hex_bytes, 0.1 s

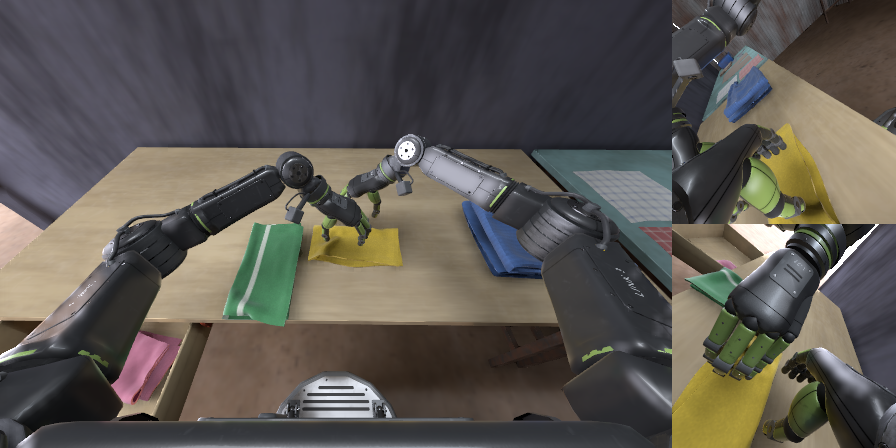R 67 465 451, 0 100 0, -99 0 15, 70, tips 15 4 124, 21 89 125, 4 89 125, -12 90 122, -27 92 108. L 20 461 352, 1 100 0, -99 1 10, 71, tips 15 -3 124, 21 -90 125, 4 -90 125, -13 -90 122, -27 -91 109. Base. Head 0 49. Camera 1357, 0 75 66, 100 0 0

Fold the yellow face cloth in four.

81180B8777FF8037D944D8008008008008008008008008008008008008008008007E678D87F7FA7FB80942F800800800800800800800800800800800800800800800800800800800800
